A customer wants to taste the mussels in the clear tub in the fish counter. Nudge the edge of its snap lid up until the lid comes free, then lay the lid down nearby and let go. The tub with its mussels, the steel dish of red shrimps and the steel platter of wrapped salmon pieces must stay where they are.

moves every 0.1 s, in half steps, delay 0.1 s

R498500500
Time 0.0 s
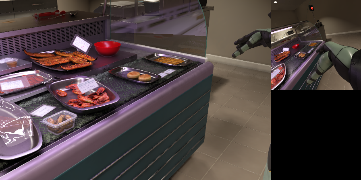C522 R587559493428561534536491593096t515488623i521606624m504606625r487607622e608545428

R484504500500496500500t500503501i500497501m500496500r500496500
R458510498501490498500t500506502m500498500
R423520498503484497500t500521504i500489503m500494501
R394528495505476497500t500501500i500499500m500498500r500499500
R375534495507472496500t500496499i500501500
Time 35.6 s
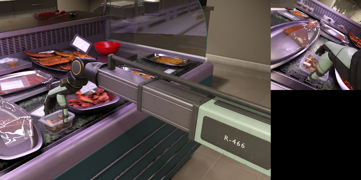C522 R429624486490598486421500561083t515497624i521595625m504594625r487594622e476575462

Rt500514501i500493501m500499500r500499500
Rm500498500
R500498500503500503500t500513501i500493500m500496500
R502496500506500509500
R503492497512500516500
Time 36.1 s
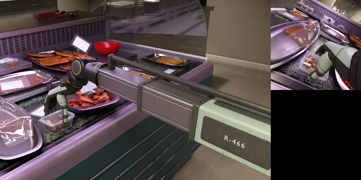C522 R429624486488598487421498561080t515499624i521593625m504594625r487594622e477576462

R505490497515500521500
R507484496518500522500
R505476497515500521500
R504466499
R500458500503500503500
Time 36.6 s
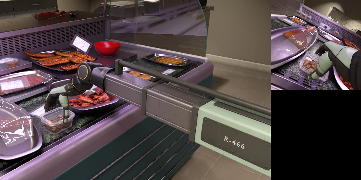C522 R429621486476597497422482560080t515499624i521593625m504594625r487594622e484577456

R499460502498500499500
hold
R500488500
hold
hold
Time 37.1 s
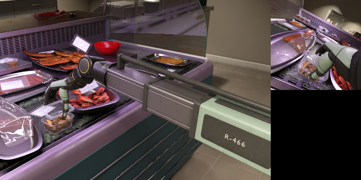C522 R429615486476597496422482560080t515499624i521593625m504594625r487594622e483573457

hold
R486496518497504497500
R470492538494508493500
R452488563491512490500
R439490579488514486500
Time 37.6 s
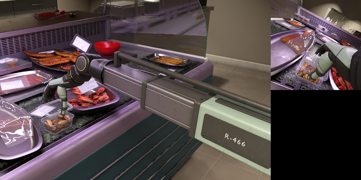C522 R425614492479598494424487564080t515499624i521593625m504594625r487594622e478571462

R433502586488516484500t499513501
R433518586488516484500
R443548571491514488500
R459572551494510491500
R477582530497506495500
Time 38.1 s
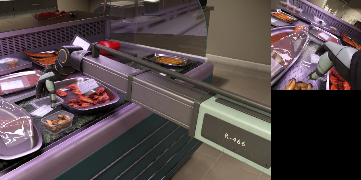C522 R414620506487598489429499571080t515499624i521593625m504594625r487594622e461572478

R489576515
R497560505
R500542500t500509501i499494501m501497500
R502524500t500503500i500498500m500499500r500499500
Rt500499500i500501500m500501500r500501500
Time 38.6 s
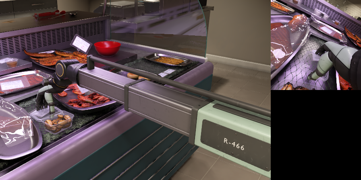C522 R413632508488599488430500572080t515498624i521593625m504594625r487594622e459582479

hold
Ri500501500m500501500r500502500
Rt500499500i500501500m500502500
Rt500497500i500503500m500504500r500503500
Rt500497500i500503500m500505500r500503500
Rt500499500
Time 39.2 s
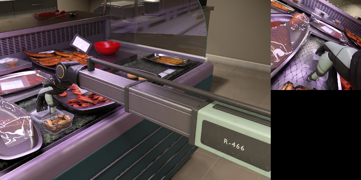C522 R413632508488599488430500572087t515495624i521597625m504597625r487597622e459583479

Ri500501500m499503500
hold
Rm499501500
hold
Rm500499500
hold
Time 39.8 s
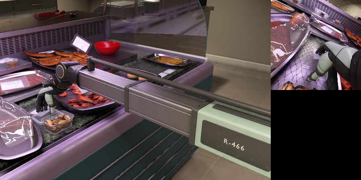C522 R413632508488599488430500572090t515495624i521599625m503600625r487598622e459583479

hold
R500488500m500498501
R500472500
R500448500i500501500m501499500r500501500
R500428500499500502500t500499500i500502500m501501500r500502500
R504418499493500512500t500496500i500504500m501505500r500506500
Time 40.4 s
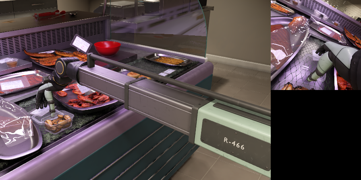C522 R413626508487599488430500572090t515494624i521600625m504599625r487599622e459577479

R510414498487500522500t501493499i500506499m500508500r500508500
R517416496481498531500m500506500
R525418492480498536500
R534422486478496538500
R540426478478496538500
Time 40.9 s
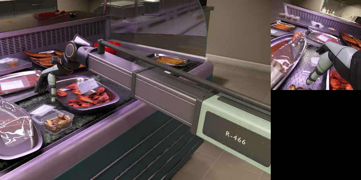C522 R416607505466591476430493571096t516488623i521606624m504606625r487607622e470567482

R547432474478498538500
R549436472480498536500
R545448475483498531500
R536462479485498524500
R524478488
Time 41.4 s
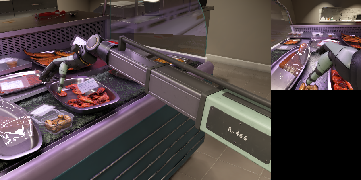C522 R424596500449579465431487571096t516488623i521606624m504606625r487607622e486565481

R511490493494498508500
hold
hold
hold
hold
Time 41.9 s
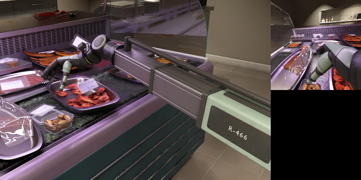C522 R425595499447576463431486571096t516488623i521606624m504606625r487607622e488565481

hold
hold
hold
hold
hold
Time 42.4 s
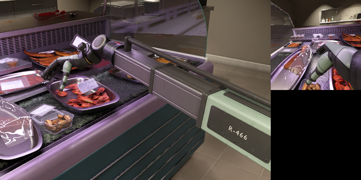C522 R425595499447576463431486571096t516488623i521606624m504606625r487607622e488565481

hold
hold
hold
hold
hold
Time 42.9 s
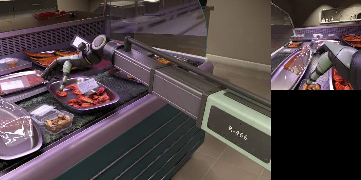C522 R425595499447576463431486571096t516488623i521606624m504606625r487607622e488565481

done
